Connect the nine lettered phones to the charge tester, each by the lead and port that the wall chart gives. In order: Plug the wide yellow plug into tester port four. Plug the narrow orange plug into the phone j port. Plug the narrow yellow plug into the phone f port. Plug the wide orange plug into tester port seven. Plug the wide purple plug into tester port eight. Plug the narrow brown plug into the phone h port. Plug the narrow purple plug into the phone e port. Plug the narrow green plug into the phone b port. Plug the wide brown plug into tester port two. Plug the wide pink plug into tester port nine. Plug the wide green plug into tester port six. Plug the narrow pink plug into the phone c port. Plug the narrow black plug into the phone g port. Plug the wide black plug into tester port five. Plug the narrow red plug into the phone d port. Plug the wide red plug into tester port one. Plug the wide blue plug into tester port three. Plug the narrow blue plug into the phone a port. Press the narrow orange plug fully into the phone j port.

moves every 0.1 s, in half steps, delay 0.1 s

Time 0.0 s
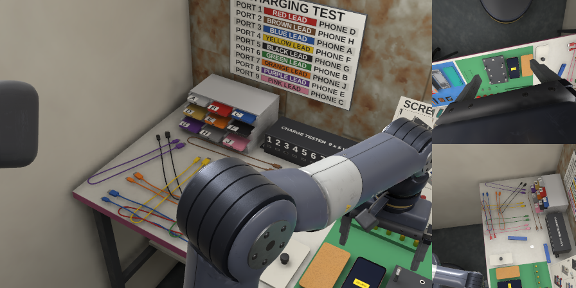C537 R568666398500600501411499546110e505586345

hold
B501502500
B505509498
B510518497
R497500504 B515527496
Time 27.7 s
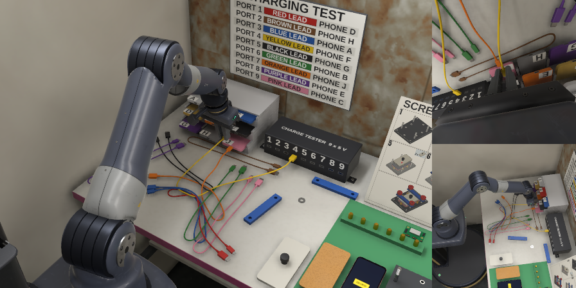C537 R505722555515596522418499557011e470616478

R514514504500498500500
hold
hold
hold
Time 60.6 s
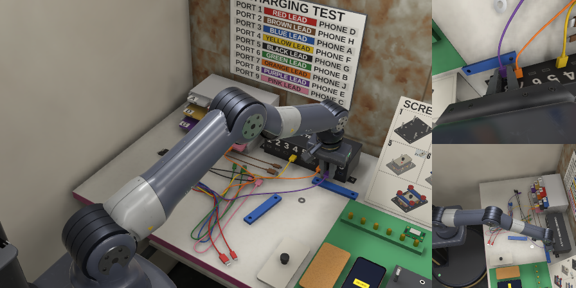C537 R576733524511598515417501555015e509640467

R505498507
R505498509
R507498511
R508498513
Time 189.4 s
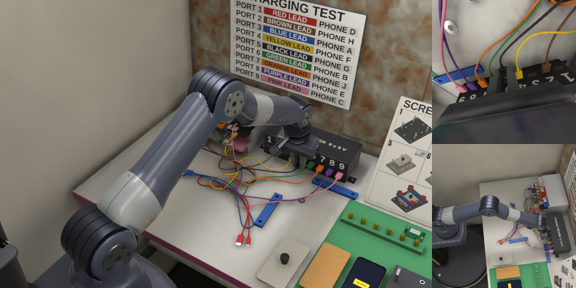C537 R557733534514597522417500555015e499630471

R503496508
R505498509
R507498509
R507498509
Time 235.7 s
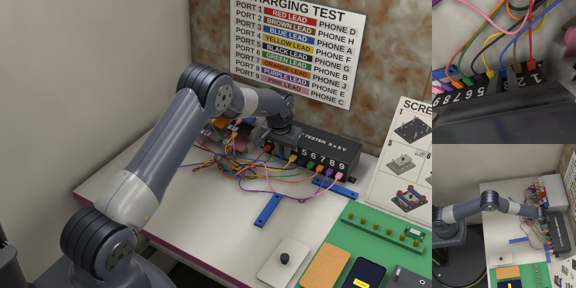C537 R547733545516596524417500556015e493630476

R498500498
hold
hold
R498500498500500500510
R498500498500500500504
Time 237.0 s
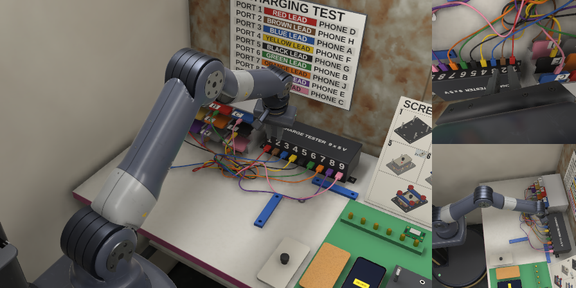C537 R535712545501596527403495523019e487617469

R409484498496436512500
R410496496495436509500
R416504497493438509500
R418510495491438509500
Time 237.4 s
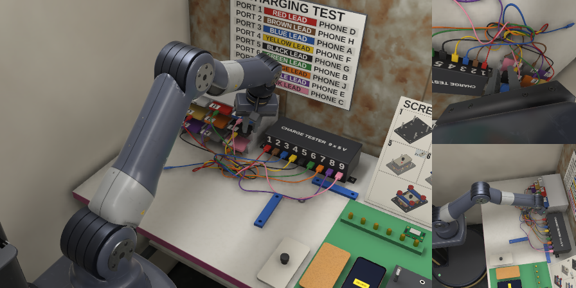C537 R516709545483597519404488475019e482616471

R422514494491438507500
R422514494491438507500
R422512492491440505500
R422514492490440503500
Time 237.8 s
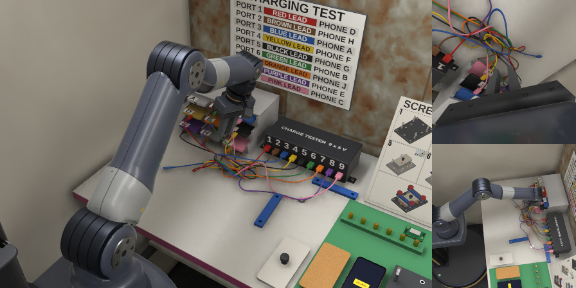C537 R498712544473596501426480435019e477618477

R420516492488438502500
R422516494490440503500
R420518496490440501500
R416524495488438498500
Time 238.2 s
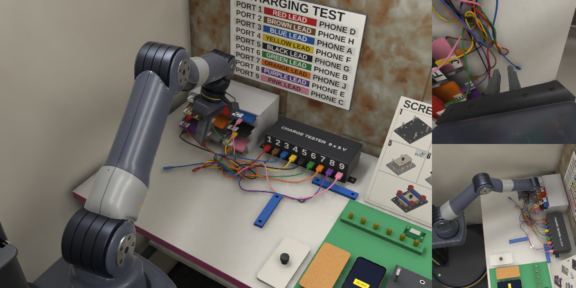C537 R481716543476595481464473411019e467622484

R418532495490442497500
R424542496492448497500
R438546496494460497500
R462542499496480499500
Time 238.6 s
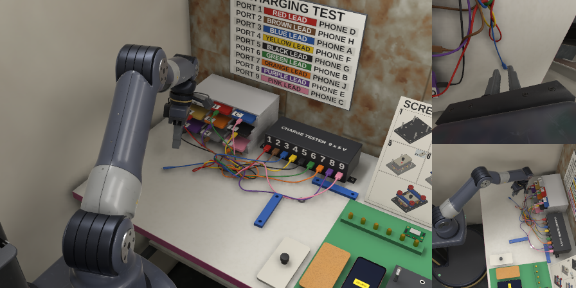C537 R463725543489594466503467406019e456627491

R484528498498492500500
R496512497
hold
hold
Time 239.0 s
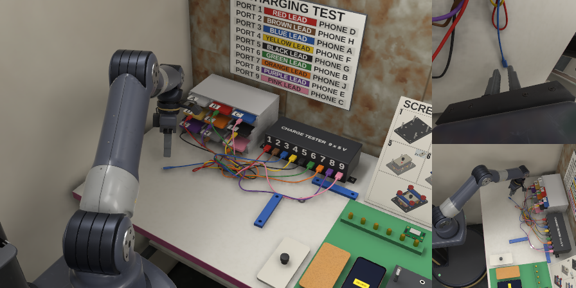C537 R459730543492593464509465407019e454630492

hold
hold
R501512492501506510500
R500528486502510518500
R500532482502508516500
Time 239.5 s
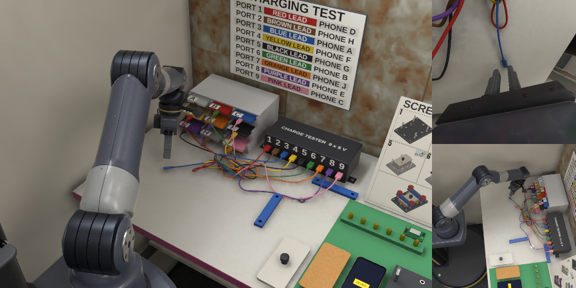C537 R459733542484592465507466406019e457631493

R500528484501504510500
R500520488
R501514492500502502500
hold
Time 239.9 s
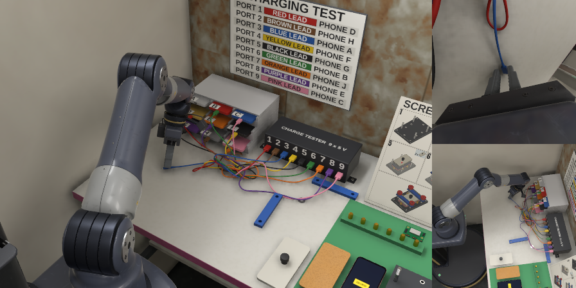C537 R459738539479592466507466406019e459632493

hold
hold
R500498498502500500492
hold
R500498498500500500500
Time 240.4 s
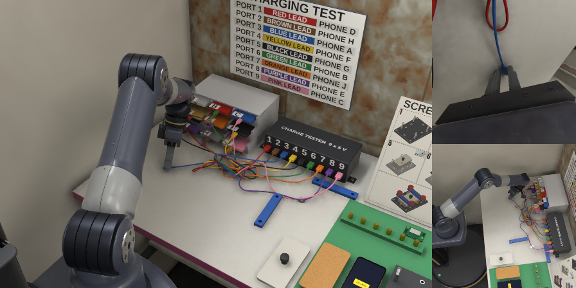C537 R459738539479592466507467406014e459632493

hold
R501500496504500501497
R501502494514500502500
R501502492520500501500
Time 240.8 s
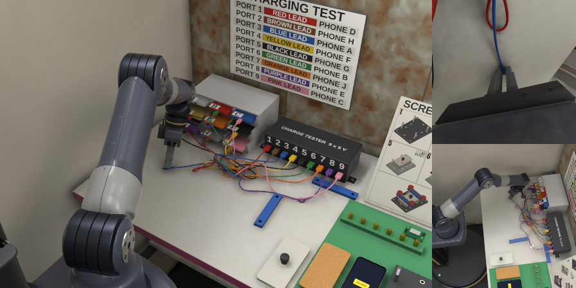C537 R459738539478592469507469405011e459630492

R501504492520500501500
R499506492522500503500
R499506494522498503500
R499506494522498501500
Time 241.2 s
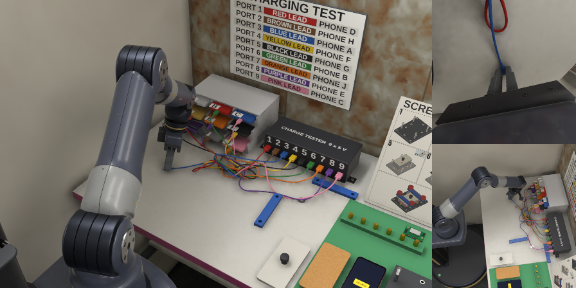C537 R460739539477596485507486401011e460623487

R499508494522500501500
R499508496516500502500
R499506496506500501494
R499506496500500500494
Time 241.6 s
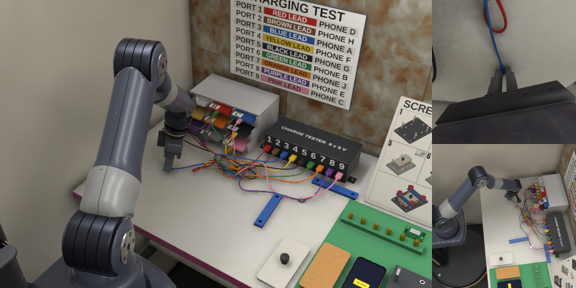C537 R460739538477597498507500400011e460619484

R499506496498500500494
hold
hold
hold
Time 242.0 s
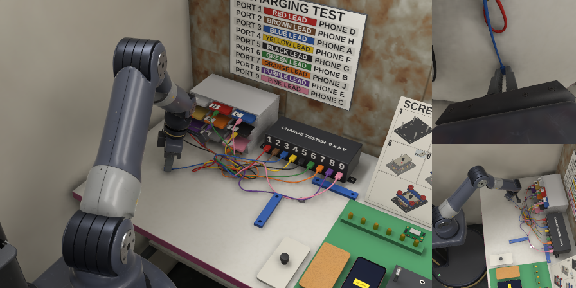C537 R460739538477597498507500400011e460619484

R496488497
R492470503500502502500
R481458520500514500500
R472456533500526500500
R467462536500532500500
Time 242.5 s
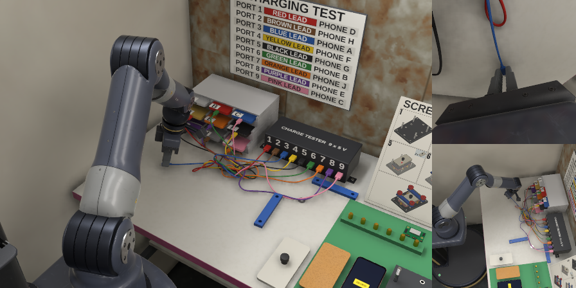C537 R457733542477597499500499400011e457616482

R467468536502534500500
R469472534502534500500
R469472534502536500500
R469470536502536500500
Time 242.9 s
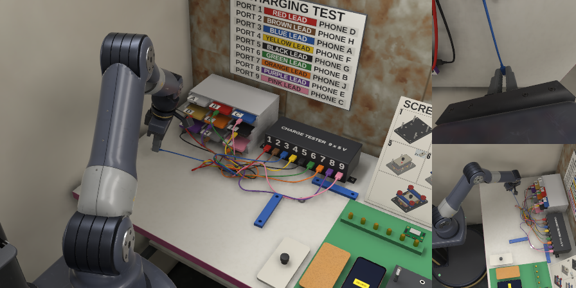C537 R450726550477597506474500403011e453614481

R469470536500534502500
R472472533500528502500
R476476527500522500500
R486486514
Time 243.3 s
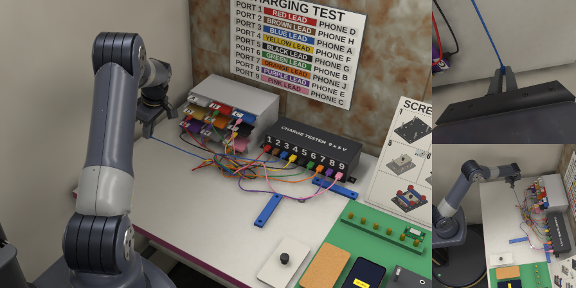C537 R443720558479597511452499412011e449614482

R496494503502504500500
hold
hold
R512490514500512500500
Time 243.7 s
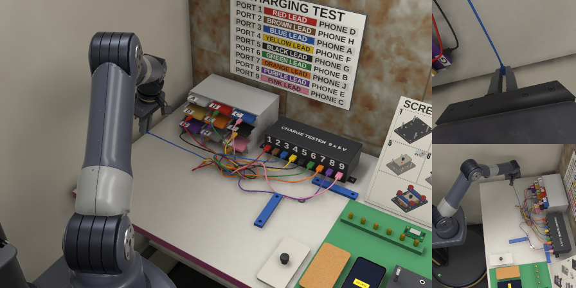C537 R442719559479597512449500414011e448614482

R524482529500528500500
R531478538500544500500
R535476541500556500500
R535476539502562500500
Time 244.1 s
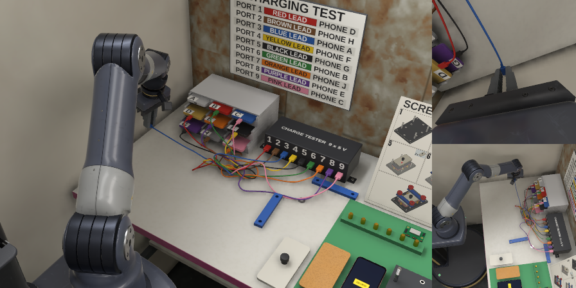C537 R447716566483597516429499430011e450616483

R534478537502564500500
R534480535500564500500
R536482533500564498500
R537486529502562498500
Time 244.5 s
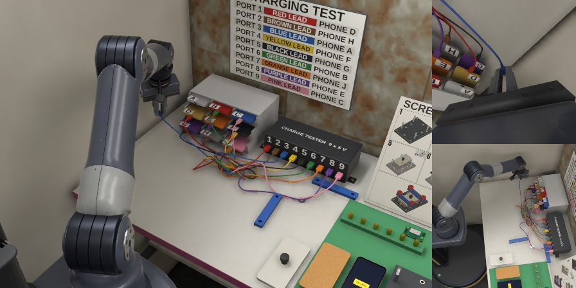C537 R455711575492597522404499472011e451618485

R539490527502562500500
R543496524502564500500
R548500522502564500500
R554508519500564500500
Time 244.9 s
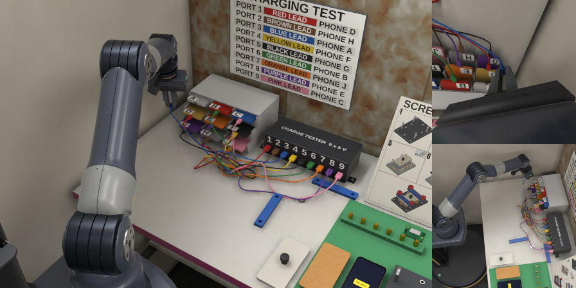C537 R464710581504597524402499519011e452623489

R558514518500560498500
R548522516502540498500
R532524514502520500500
R517514508500508500500
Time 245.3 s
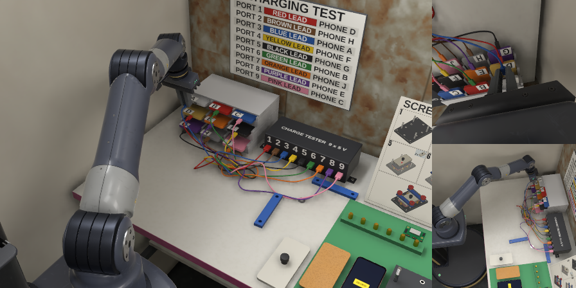C537 R475714586512597521415499553011e455632494

R506502501
hold
hold
hold
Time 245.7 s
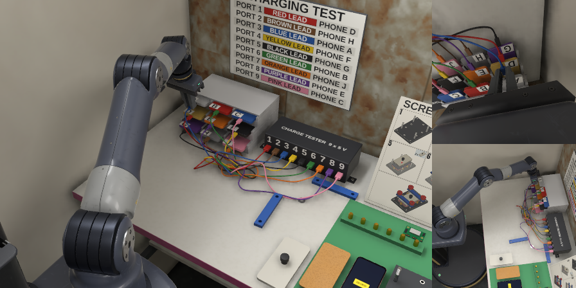C537 R476716586513597520417500555011e456633494

hold
R502498500
R506496503
R507496505500500502500
R507498505
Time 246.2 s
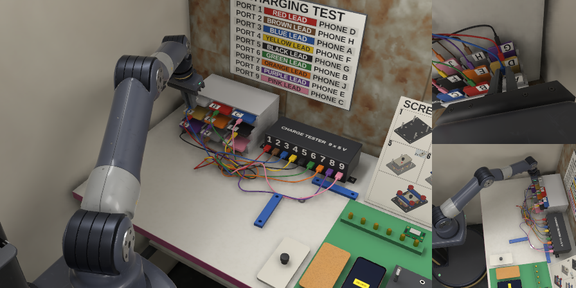C537 R477716587512597520417499555011e456635495

R507498507
R505498507
R509498509
R511498511
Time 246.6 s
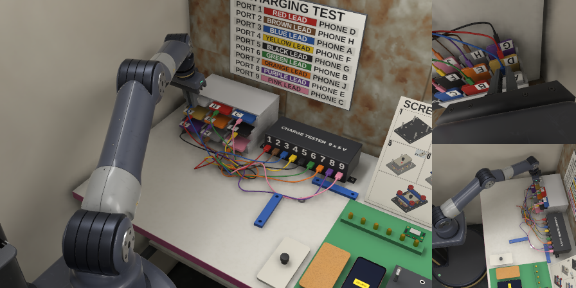C537 R478716589512598519416499555011e457638496

R510498513
hold
hold
R506500503
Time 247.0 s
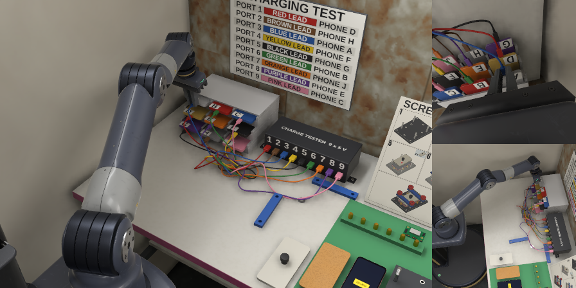C537 R478715589511598518416500555011e457640497

R502500498
R501498496
hold
hold
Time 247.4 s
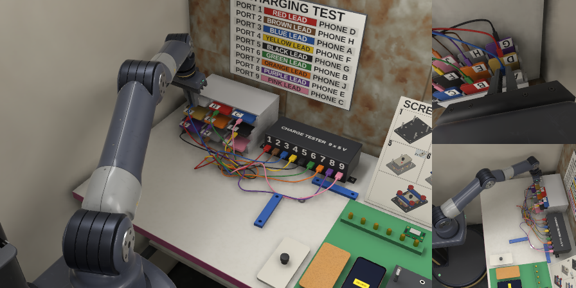C537 R478716589512597520416499555011e457638496

R501498496500500500510
R501498496500500500505
hold
R501486496
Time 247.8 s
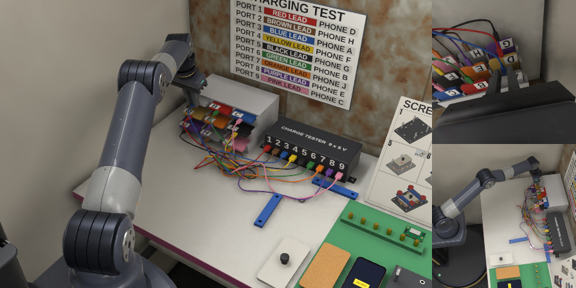C537 R478716589512597520416499555016e457638496

R503468492
R520468472
R543480447498500500521
R562492429496500501500
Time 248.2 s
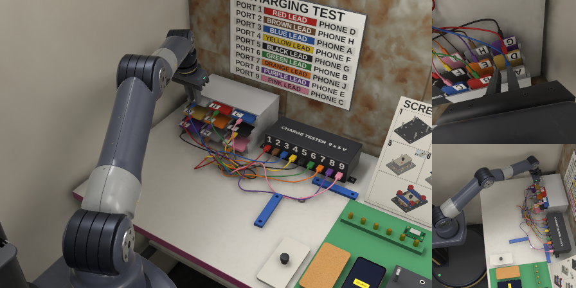C537 R483711583512597519416500555020e459630492

R566498424496498503500
R569500422493498505500
R569500422494498503500
R566500424496500503500
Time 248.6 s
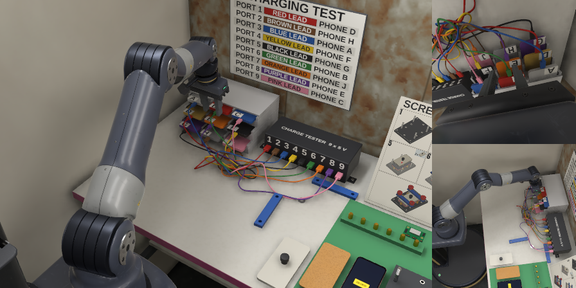C537 R498711567509598515416500554037e467620483

R562500429496500503500
R550508444
R531518464
R513516481498500500500
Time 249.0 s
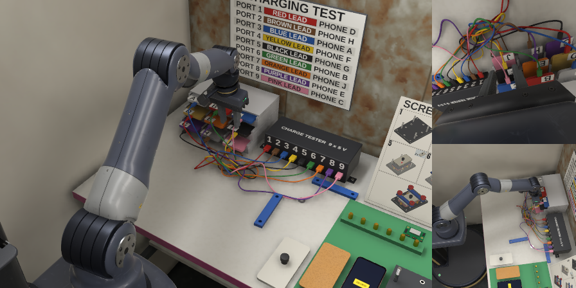C537 R508713555508599514416499554037e472616478

hold
R500500498
hold
hold
R500518498500500500503
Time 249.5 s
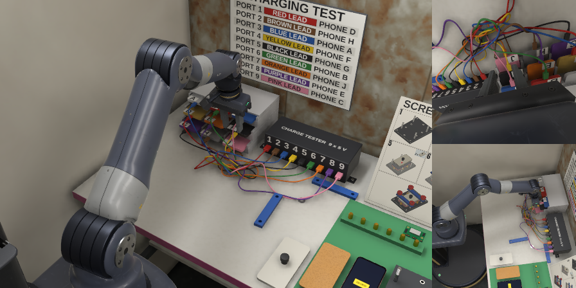C537 R509714554508599513416500554037e473617478

R500540500
R498548498
R497544496
R493542491
